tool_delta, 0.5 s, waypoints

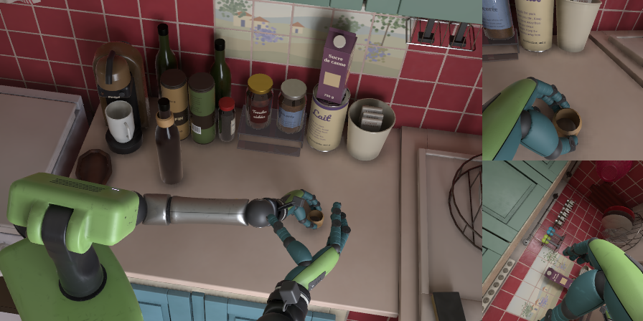R 127 924 617, -22 -6 97, 97 5 22, 96, tips 15 -12 123, 21 106 124, 4 106 125, -13 107 122, -28 104 102. L 227 1469 979, 66 74 -11, -17 1 -99, 38, tips 15 -18 124, 24 -71 125, 7 -71 125, -10 -40 63, -21 -39 57. Camera 1495, 1 78 62, 100 -2 0

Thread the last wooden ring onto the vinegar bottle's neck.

R500500500 L515487405502500498485t501494499i500505499m499503499r500500496l500499496
